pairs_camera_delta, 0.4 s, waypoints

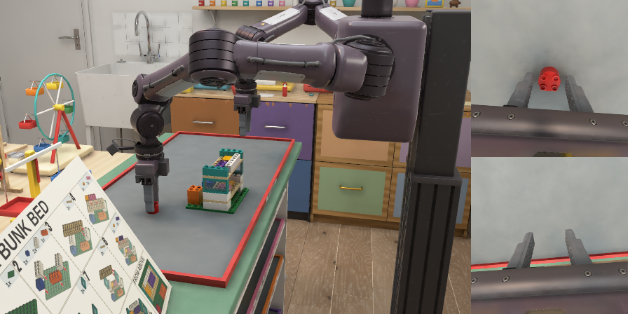R 31 -86 1565, 0 95 32, 26 -31 91, 44. L -209 114 1233, 0 95 32, 5 -32 95, 45. Base. Camera 530, 0 -95 -32

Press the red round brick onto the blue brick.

R: position x=+0 y=+0 z=+0 | L: position x=+0 y=+2 z=+0 rotation rx=+0.0 ry=+0.0 rz=+0.1 grip=-25 | base forward=+0 left=+0 turn_left=+0.0
